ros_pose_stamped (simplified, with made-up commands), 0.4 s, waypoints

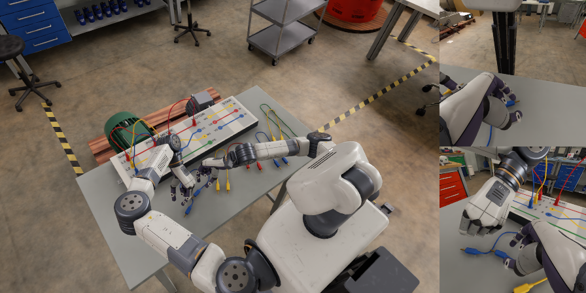R 469 52 62, -16 56 -82, 94 34 5, 13, tips 15 27 124, 15 66 125, 6 43 74, -10 41 66, -22 40 59. L 453 177 74, -27 53 -80, 88 48 3, 13, tips 14 -27 124, 15 -66 125, 6 -44 74, -10 -40 66, -22 -39 59. Base. Camera 14 331 1043, 46 -36 -81, -59 -81 2
right_pose: {position: {x: 0.4693, y: 0.0520, z: 0.0622}, orientation: {x: -0.539, y: -0.786, z: -0.194, w: 0.234}}
right_gripper: {position: 0.0131}
right_thumb: {thumb_x: 0.0148, thumb_y: 0.0268, thumb_z: 0.1244}
right_index: {index_x: 0.0154, index_y: 0.0665, index_z: 0.1250}
right_middle: {middle_x: 0.0062, middle_y: 0.0434, middle_z: 0.0742}
right_ring: {ring_x: -0.0101, ring_y: 0.0405, ring_z: 0.0658}
right_little: {little_x: -0.0219, little_y: 0.0396, little_z: 0.0591}
left_pose: {position: {x: 0.4529, y: 0.1767, z: 0.0737}, orientation: {x: -0.480, y: -0.819, z: -0.170, w: 0.264}}
left_gripper: {position: 0.0129}
left_thumb: {thumb_x: 0.0144, thumb_y: -0.0271, thumb_z: 0.1242}
left_index: {index_x: 0.0154, index_y: -0.0664, index_z: 0.1254}
left_middle: {middle_x: 0.0065, middle_y: -0.0437, middle_z: 0.0741}
left_ring: {ring_x: -0.0099, ring_y: -0.0402, ring_z: 0.0658}
left_little: {little_x: -0.0216, little_y: -0.0390, little_z: 0.0592}
base: {forward: 0.0000, left: 0.0000, turn_left: 0.000}

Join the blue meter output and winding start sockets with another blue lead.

right_pose: {position: {x: 0.4699, y: 0.0794, z: 0.0131}, orientation: {x: -0.575, y: -0.743, z: -0.208, w: 0.272}}
right_gripper: {position: 0.0128}
right_thumb: {thumb_x: 0.0149, thumb_y: 0.0269, thumb_z: 0.1244}
right_index: {index_x: 0.0152, index_y: 0.0665, index_z: 0.1251}
right_middle: {middle_x: 0.0061, middle_y: 0.0437, middle_z: 0.0742}
right_ring: {ring_x: -0.0101, ring_y: 0.0405, ring_z: 0.0659}
right_little: {little_x: -0.0217, little_y: 0.0397, little_z: 0.0589}
left_pose: {position: {x: 0.4502, y: 0.1807, z: 0.0685}, orientation: {x: -0.493, y: -0.800, z: -0.178, w: 0.293}}
left_gripper: {position: 0.0127}
left_thumb: {thumb_x: 0.0142, thumb_y: -0.0280, thumb_z: 0.1237}
left_index: {index_x: 0.0149, index_y: -0.0664, index_z: 0.1254}
left_middle: {middle_x: 0.0064, middle_y: -0.0438, middle_z: 0.0738}
left_little: {little_x: -0.0215, little_y: -0.0390, little_z: 0.0589}
base: {forward: 0.0000, left: 0.0003, turn_left: 0.000}
